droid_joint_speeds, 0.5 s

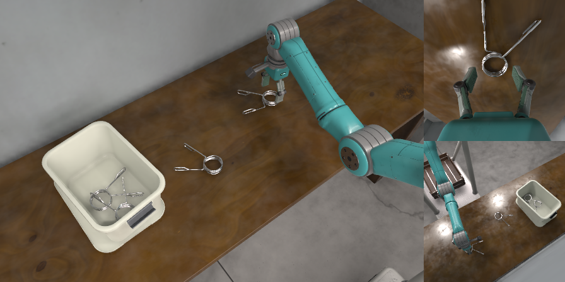R joints 9 42 64 0 -106 -91, 1014 -117 45, 0 0 -100, 99 -15 0, 72. Camera 431 550 961, 47 -34 -81, -59 -81 0

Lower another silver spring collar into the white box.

[0.00, -0.02, -0.11, 0.00, 0.13, 0.00, 0.17]
